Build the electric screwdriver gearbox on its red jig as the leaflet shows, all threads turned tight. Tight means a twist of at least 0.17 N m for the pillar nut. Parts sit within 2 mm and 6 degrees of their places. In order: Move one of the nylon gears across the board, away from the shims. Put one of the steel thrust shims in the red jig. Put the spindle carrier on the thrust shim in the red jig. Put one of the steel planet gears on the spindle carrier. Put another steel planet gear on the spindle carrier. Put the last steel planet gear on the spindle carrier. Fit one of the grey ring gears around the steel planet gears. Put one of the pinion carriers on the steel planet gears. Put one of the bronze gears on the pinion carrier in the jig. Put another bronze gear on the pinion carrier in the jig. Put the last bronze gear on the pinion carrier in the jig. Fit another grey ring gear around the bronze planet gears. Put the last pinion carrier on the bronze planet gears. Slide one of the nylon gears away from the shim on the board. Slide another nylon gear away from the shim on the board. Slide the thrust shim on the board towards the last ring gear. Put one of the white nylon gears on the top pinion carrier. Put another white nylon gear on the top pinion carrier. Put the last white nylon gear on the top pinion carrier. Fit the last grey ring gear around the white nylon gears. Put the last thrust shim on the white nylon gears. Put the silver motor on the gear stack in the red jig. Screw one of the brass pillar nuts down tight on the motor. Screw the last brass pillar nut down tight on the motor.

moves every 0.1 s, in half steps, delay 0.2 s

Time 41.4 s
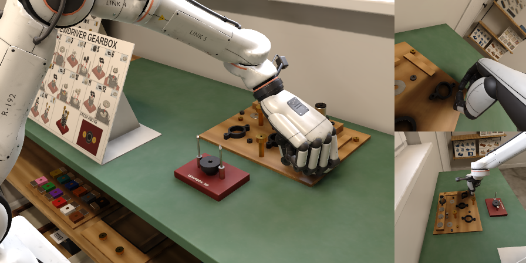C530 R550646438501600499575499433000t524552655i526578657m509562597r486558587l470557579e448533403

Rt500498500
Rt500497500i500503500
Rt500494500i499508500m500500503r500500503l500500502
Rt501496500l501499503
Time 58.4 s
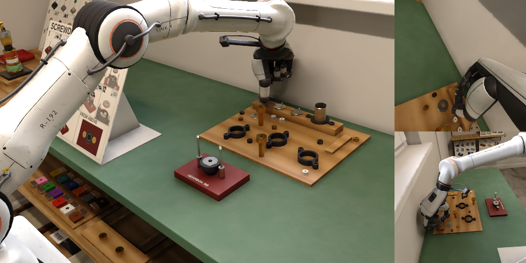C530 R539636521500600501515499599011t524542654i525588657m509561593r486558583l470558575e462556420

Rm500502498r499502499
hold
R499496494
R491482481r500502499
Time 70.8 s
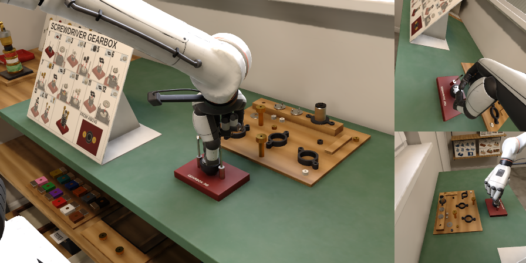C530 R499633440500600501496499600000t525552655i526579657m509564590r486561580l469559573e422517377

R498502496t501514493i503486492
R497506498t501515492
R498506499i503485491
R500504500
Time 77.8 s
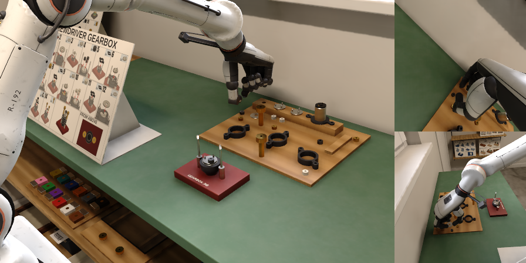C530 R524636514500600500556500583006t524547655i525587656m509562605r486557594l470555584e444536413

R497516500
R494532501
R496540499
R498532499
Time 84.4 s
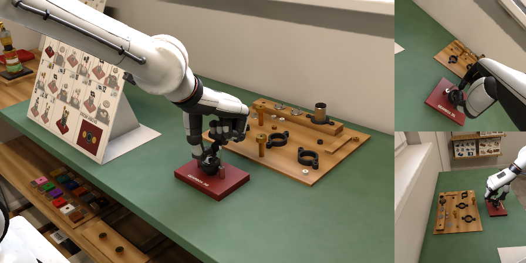C530 R501634445501600500569499573000t525553655i526579657m509564589r486561580l469559572e406516372

R501504498
hold
hold
Rt501509496i502492496
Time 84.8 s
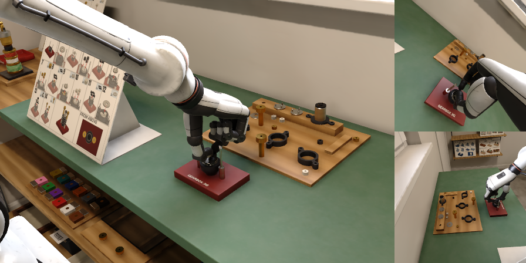C530 R501634445501600501569499572000t525553655i526579657m509564589r486561580l469559572e407516372

Rt501507497i501494497
Rt500502499i500498499
Rt500499500i500501500
Rt500498500i500502500
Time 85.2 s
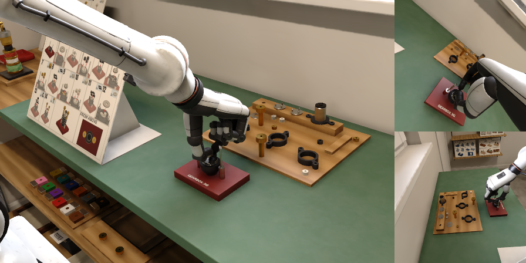C530 R501634445501600501569499572000t525553655i526579657m509564589r486561580l469559572e407516372

Rt500497500i500503500
R498500499t500497500i499503500
Rt500496500i499503500
hold
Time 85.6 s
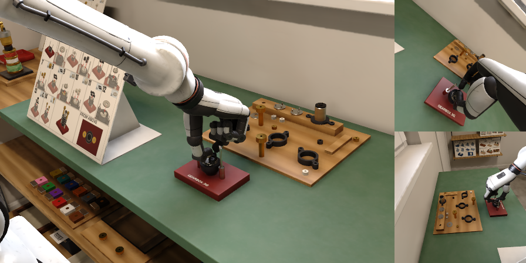C530 R501634445501600500569499572000t524552655i526581657m509564589r486561580l469559572e407516372

R500496500t500497501i500501500
R500476500
R500454500t500500501m500499505r500499502l500499502
R501440498t500501500m500499508r500500505l500499505
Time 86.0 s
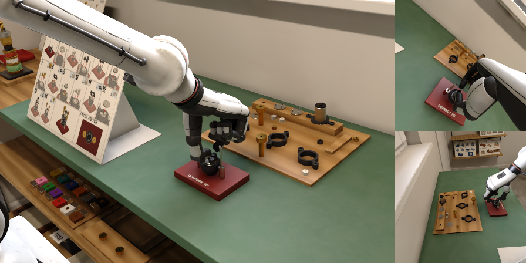C530 R501634445501600500569499573005t524548655i525584657m509564589r486561580l469559572e406516372

R507442500500502500500t500502499m500499508r500498505l502496506
R530456510500510500500m500499505r500495506l501498507
R556476521499516502500t500498499i500502499m500500503r500496506l500500504
R580496529499522502500m500500503r500498505l501500505
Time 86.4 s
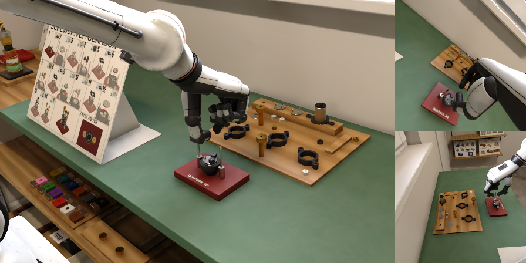C530 R502622445502600501570498571004t524549655i525584657m509563597r486559585l469556578e401516369

R597508533500528500500t500498500m500500503l501500502
R600516536501530498500m500500503r500500503l501500502
R603518538500530497500m500500503r500501502l500500502
R600520536500528497500m499500503r500501502
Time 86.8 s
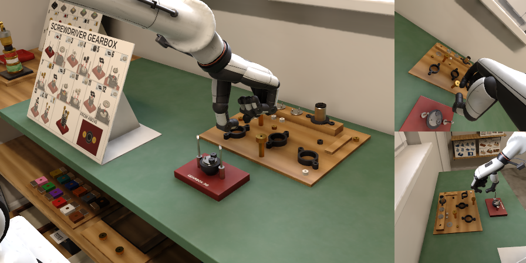C530 R520621451499600501582500558006t524547654i525586656m509562601r486556591l470556583e414516376

R600520536501528496500m499500503
R600520533499530494500m500500502
R598520535499530494500
R594522534501528496500m500500501
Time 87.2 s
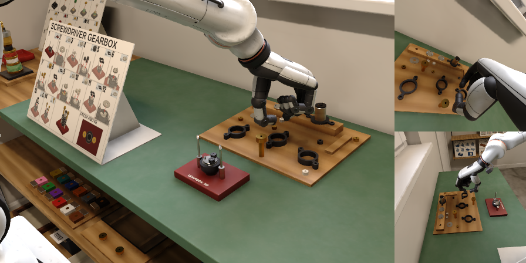C530 R542626459499600500592501539007t524546655i525587656m509562604r486557593l470556585e432522389

R588528529501526496500
R562534520499518494500
R538536513499510494500
R515522506501506496500
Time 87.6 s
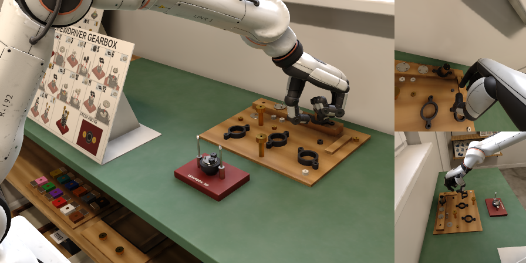C530 R560631465498600500598502521006t524546655i525587656m509562605r486557593l470556585e448532400

hold
hold
hold
R500516500
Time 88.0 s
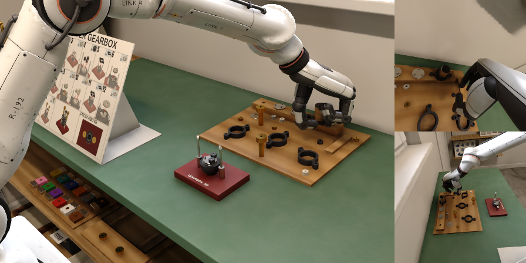C530 R565636467500600500599500516006t524547655i525587656m509562605r486557593l470556585e453537403

R499530502
R499540502
R500532500
R498526499
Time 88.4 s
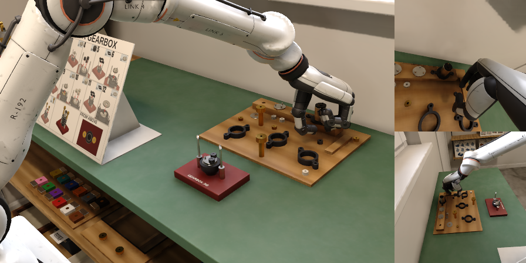C530 R565640468500600500599500516006t524547655i525587656m509562605r486557593l470556585e453537404

R497516498
R498508499
hold
hold
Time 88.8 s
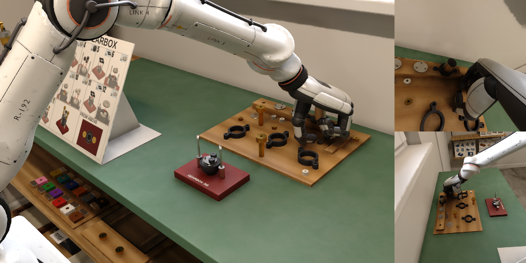C530 R565645468500600500599500516006t524547655i525587656m509562605r486557593l470556585e455539405

hold
Rt500505500i500495500
hold
Ri500495500
Rt500503500i501495500
Ri501495500
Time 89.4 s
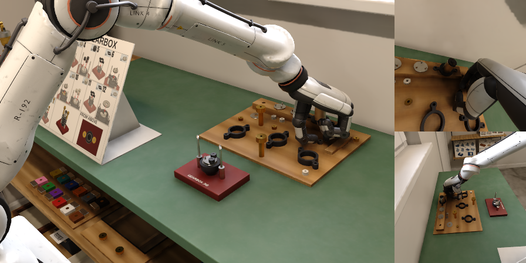C530 R566646468501600500599499516001t524550655i525583657m509562605r486557593l470556585e455539405

Rt500503500i501495500
Rt500499500i500499500
Rt500501498i500498498m500500498r500501498l501500498
Rm500500496r500500496l501500496
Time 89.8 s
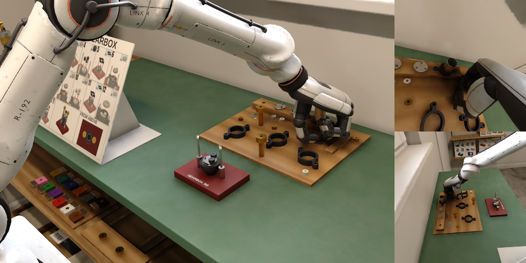C530 R566646468501600500599499516000t524552655i526579657m509562605r486557593l470556585e455539405

Rt501503499i500498499m500500495r500500496
R498492499m500500495r500500496l500500496
R498484499m500500496r499501497l500501497
R498472499
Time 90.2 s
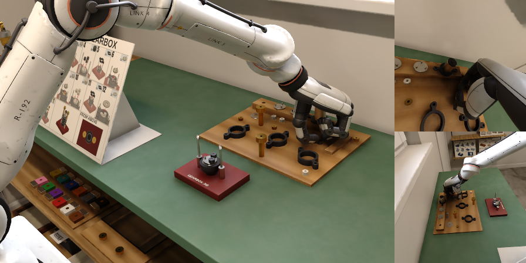C530 R565646468501600500599499516000t524551654i526579656m509562602r486557590l470556582e455539405

R498462499
R498466499
R498484499
R500496500500498500500
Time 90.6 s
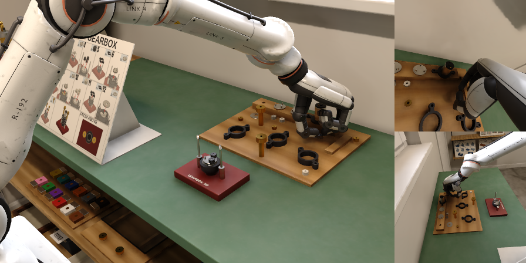C530 R565642468501600500599499516000t525552655i526579657m509562598r486558587l470557579e453538404

hold
hold
R485480494500494500500t500504499i500497499m500500499r500501499l501500499
R468462486500486500500t500504498m500501498r500501498l501500498
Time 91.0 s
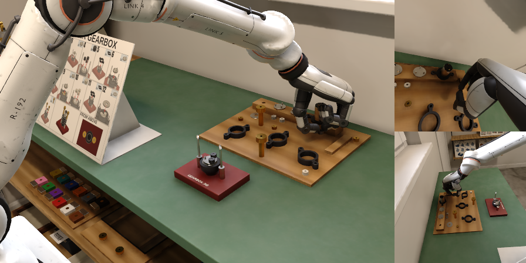C530 R565639468501600500599499517000t525552655i526579657m509562598r486558587l469557579e453537404

R445456477501476498500i501496498m500501497r500501497l500501497
R427466471502468501500t501505498i501495498m500500496r500501497l500501497
R418474470500464503500t501506497i501494497m500500496r500501497l500501497
R418478470500464503500t501507497m500501496r500501497l500501497
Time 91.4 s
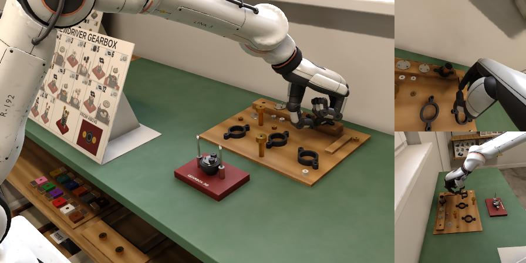C530 R559633466502600500596498527000t524552655i526579657m509563596r486558585l470557577e447531399

R418480470500462503500t501508496i501493496m500501497r500501497
R418478470500462503500m500501498r499502498
R418480470500462503500r499502498
R415480470500462503500m500500499
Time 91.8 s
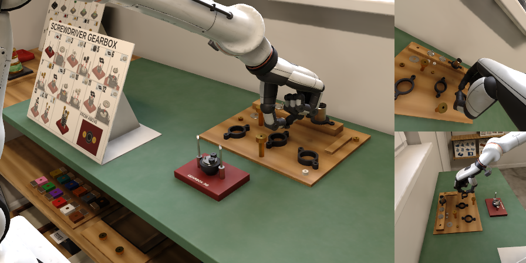C530 R542628459502600500586498552000t524552655i526579657m509564591r486560581l469559573e434522389

R416480469501464506500
R418480470501464506500
R418478470501462506500
R418480470499462504500
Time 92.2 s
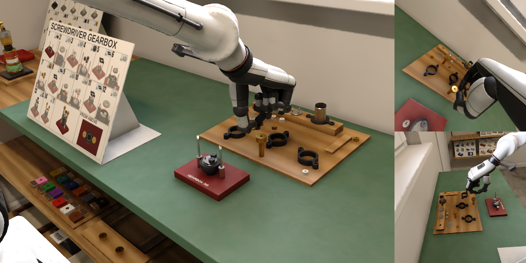C530 R524624453503600500569498573000t524552655i526579657m509564589r485561580l469559573e421518380

R420484471499462504500
R421490472499464504500
R436502478499470504500
R456518485499480504500
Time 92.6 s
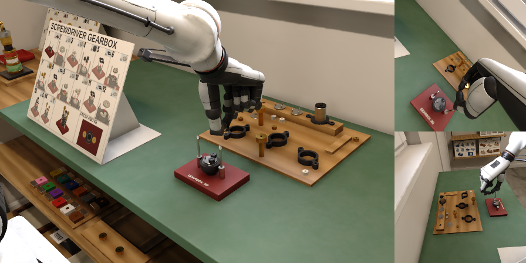C530 R507620447502600501546498589000t524552655i526579657m509564589r485561580l469559573e409516373

R475538490499488504500
R491548496i501494497l501500499
R498550499t501505497i501496498
R500542500m500500501r500500501l501500500
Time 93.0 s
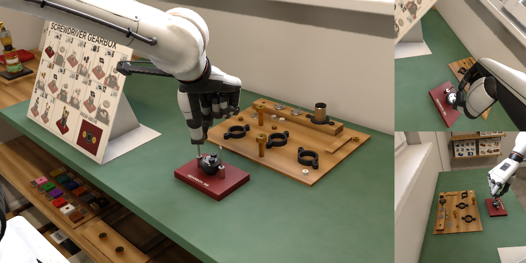C530 R496623443502600501531499595000t524552655i526579657m509564589r485561580l469559573e405516371

R498526499r500500501
Rt501505498
Rt501504498i500497498m500500501l501500501
Rm500500502r500499501
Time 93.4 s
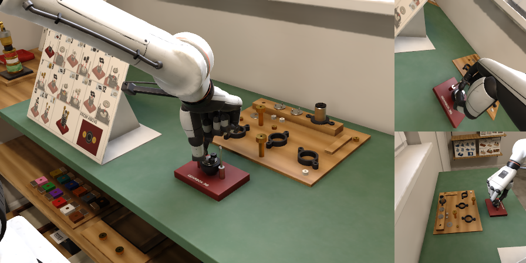C530 R496632443500600501530499595000t524552655i526579657m509564590r485561580l469559572e410516374

Rt501505498i501496498l501499502
Rt501507497i501494497l500500501
R500500500t501508496i501493497m500500499r500501499l500500499
R500504500m500500498r500501498l500501499
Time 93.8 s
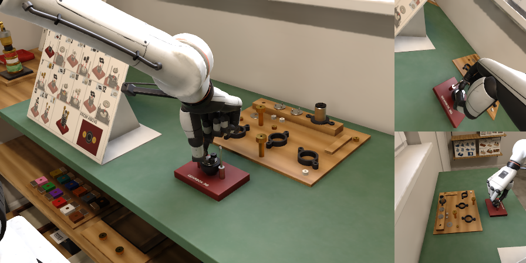C530 R496632443501600501530499595000t524552655i526579657m509564591r486560581l469559573e410516374

R500508500
R498506499
hold
hold
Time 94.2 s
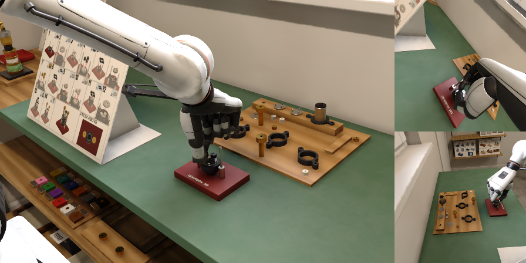C530 R496634443501600501530499595000t524552655i526579657m509564590r486561580l468559573e411516374

hold
R500504500
R500510500
hold
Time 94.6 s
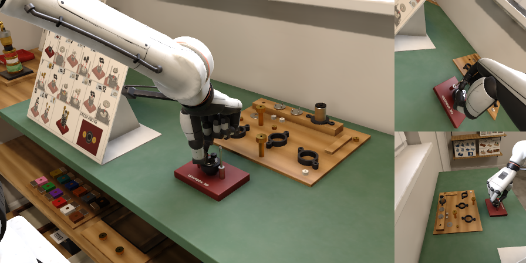C530 R496634443501600501530499595000t524552655i526579657m509564590r486561580l468559573e411516374

hold
hold
Rt501506497i501495497m500500499
Rt500502499i500498499m500500499
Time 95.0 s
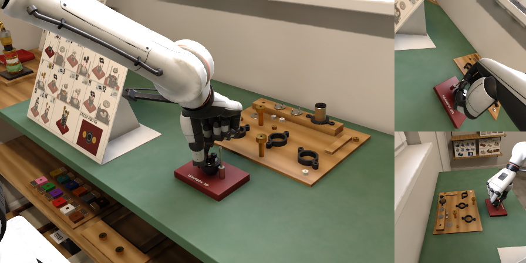C530 R496635443501600501530499595000t524552655i526579657m509564590r486561580l468559573e412516374

Rt500499500i500501500m500500501
Rt500498500m500500501
Rt500497500i500503500
Rt500497500i499505500m500500503r500499502l500499502
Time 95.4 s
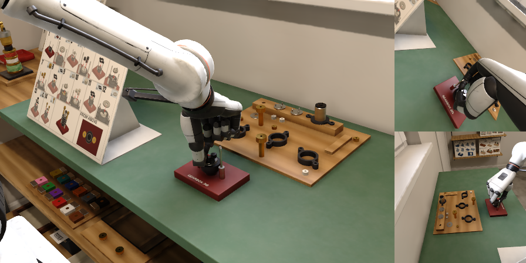C530 R496635443501600501530499595000t524552655i526579657m509564589r486561580l468559573e412516374

Rt500499500m500499508l501497504
Rm500500508r500497509l502496506
R498496499m500500504r500499506l501498507
R500478497m500500503r500499504
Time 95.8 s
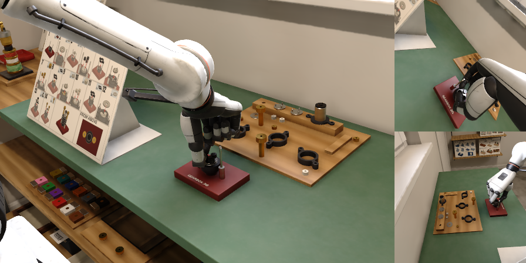C530 R496635443501600501530499595003t524549655i525584657m509563594r486560582l468558575e412516374

R500458497m500500503r500500503l500501504
R500442500l501500503
R502440501500502500500m499500503r500500503
R508448506499508502500m499500503r500500503l501500502
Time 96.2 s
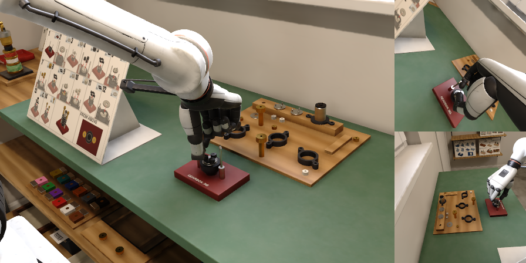C530 R496629443501600501531499595003t524549655i525585657m509563600r486558589l469556582e409516373

R516464512499516502500t501497500i500502500m500500503
R527484517499524502500t500492500i499507499m500500503r500499502
R534496522500532500500t500486502i499512499
R537506524500534500500t499486501i498513499
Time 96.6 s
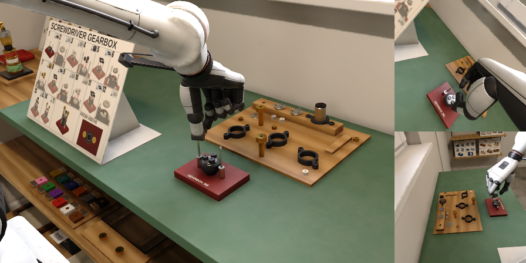C530 R498620445501600500537499593004t524549655i525586657m509562603r486558593l470556585e405516371

R537508524501536498500t499490501i499509500
R538510525500536497500
R537510524500536497500t500499499
R537510524500534497500
